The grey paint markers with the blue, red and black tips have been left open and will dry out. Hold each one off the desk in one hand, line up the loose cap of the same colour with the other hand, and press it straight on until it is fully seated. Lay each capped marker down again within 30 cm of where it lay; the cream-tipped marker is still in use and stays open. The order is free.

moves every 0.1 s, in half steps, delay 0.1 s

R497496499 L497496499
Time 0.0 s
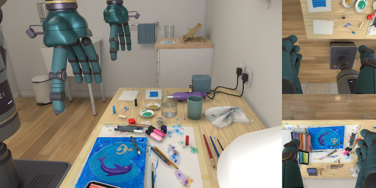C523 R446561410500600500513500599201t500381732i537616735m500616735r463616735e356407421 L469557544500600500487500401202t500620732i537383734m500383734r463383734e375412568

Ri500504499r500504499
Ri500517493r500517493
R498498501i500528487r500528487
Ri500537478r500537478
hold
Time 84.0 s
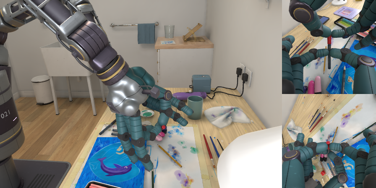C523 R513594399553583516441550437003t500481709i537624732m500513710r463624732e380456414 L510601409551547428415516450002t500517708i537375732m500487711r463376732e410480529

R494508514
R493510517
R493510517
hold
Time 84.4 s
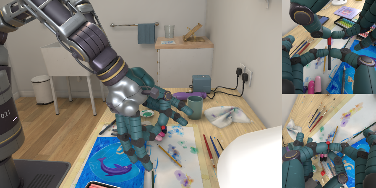C523 R513595400553583516441550437003t500481709i537624732m500513710r463624732e380456414 L510601409551547428415516450002t500517708i537375732m500487711r463376732e410480529

hold
hold
R496498506
R498494501
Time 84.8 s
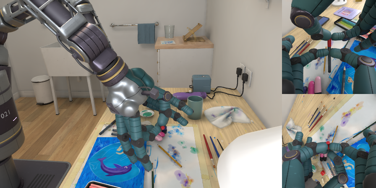C523 R513595400552584516440550437003t500481709i537624732m500513710r463624732e380456414 L510600408551546428415516450001t500517708i537375732m500487711r463376732e410480528

R501492497
R500492496
R501492497
hold
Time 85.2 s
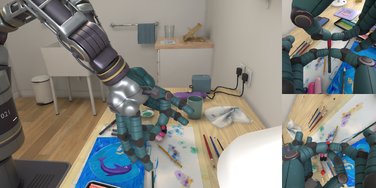C523 R513594399552584517440550437003t500481709i537624732m500513710r463624732e380456414 L511599408551546428415516450001t500517708i537375732m500487711r463376732e410480528

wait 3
R498496501t500510493m500486492
R497496504t500503498m500495498
Rt500499500m500501500
Rt500498500 Lt500489493i500501500m500517490r500501500
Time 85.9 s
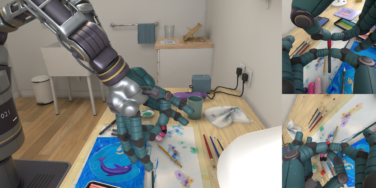C523 R513594399552584517440550437003t500481709i537624732m500513711r463624732e380456414 L511599408551546428415516450001t500517708i537375732m500487711r463376732e410480528

Rt500497500m500502500 Lt500493495i500503501m500512493r500503501
Rt500496500m500503500 Lt500494496m500509495
Rt500496500i500503499m500505500r500503499 Li500501500r500500501
Rt500498500i500510496r500509496 Li500499500r500499500
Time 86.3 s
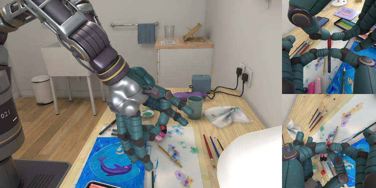C523 R513594400552584517440550437010t500478709i537624732m500516711r463624732e380456414 L511599408551546428415516450001t500517708i537378733m500487711r463378733e410480528

Ri500524487r500524487
Rt500501499i500526485r500527485
R498494501t500499499i500524484m500502500r500526483
R496484493t500495499i500518487m500507500r500517487
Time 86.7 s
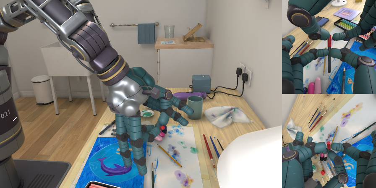C523 R513594399552584517440550437013t500477708i537651717m500519711r463654716e380456414 L511599408551546428415516450001t500517708i537376733m500487711r463377733e410480528

R494470483i500512491
R486454464i500507494r500504496 L498498501504498503500
R479448446r500504496 L500504500509498504500
R466456425i500503497 L507516496521496510500i500499499r500499499
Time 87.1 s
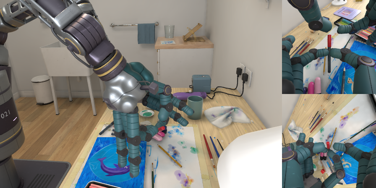C523 R511587392553584516440550437024t500472708i537660710m500525711r463654715e376452411 L511600408551549429415516450001t500517708i537376733m500487711r463377733e410480527

R454472418500500500500i500505495r500505496 L513530495532492515500
R447484413r500506495 L516540492542488521500t500493496m500511494
R447488413 L517544494548488523500t500492495m500513493
R456488426i500506495r500506494 L518546495549488522500t500491494m500514491
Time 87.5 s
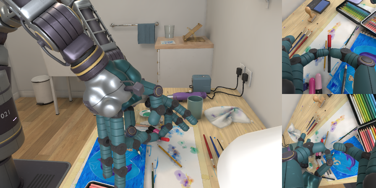C523 R501583374553583516441550437025t500472708i537660710m500526711r463656714e369449402 L514610407546572448416517449001t500517708i537376732m500487711r463376732e410484518

R466492446r500506494 L515548495546488519500t500490493m500516490
R479494472i500504496r500510491 L510548493537490515500t500489493m500518489
R490496489i500500499r500512489 L509548495527492509500t500488492m500519488
Ri500499501r500511490 L506538499514496502500
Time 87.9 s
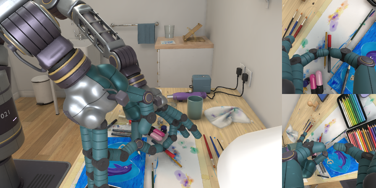C523 R496582366553583517441550437025t500472708i537664706m500526711r463659711e367449398 L517622407537589473416519449001t500517708i537376732m500487711r463376732e410500501

Rr500506494 L501526497505498497500
R498494505r500505495 L499512503
L499504503
R499496503r500504497 Lt500489493i500501501m500517490r500501501
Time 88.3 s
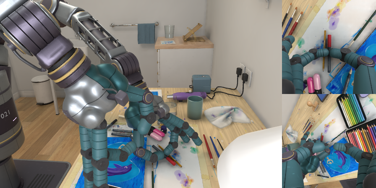C523 R496582366553584516440550437025t500472708i537664707m500526711r463661710e367449398 L517626406538589475417521449001t500517708i537376732m500487711r463375732e409503498

Lt500488492m500519488
Rr500504496 L496498502t500489493m500517490
Rr500501499 Lt500488492m500519488
hold
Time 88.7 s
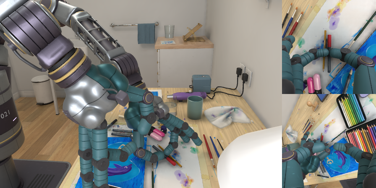C523 R496582366552584516440550437025t500472708i537664707m500526711r463664707e367449398 L517626406538589476417522449001t500517708i537376733m500487711r463375732e409503497

hold
Lt500494496m500510494r500501500
Lt500499500m500501500r500499500
Lt500501500m500499500r500499500
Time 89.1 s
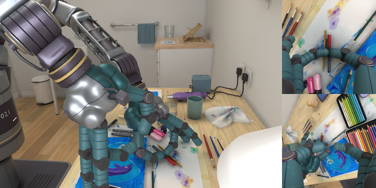C523 R496582366552584516440550437025t500472708i537664707m500526711r463664707e367449398 L517626406538589476417522449001t500517708i537376733m500487711r463375732e409503497

Lt500502500m500498500r500500501
Lt500503500m500497500r500501500
Lt500504500m500496500
Lt500507500i500483491m500494500r500485492
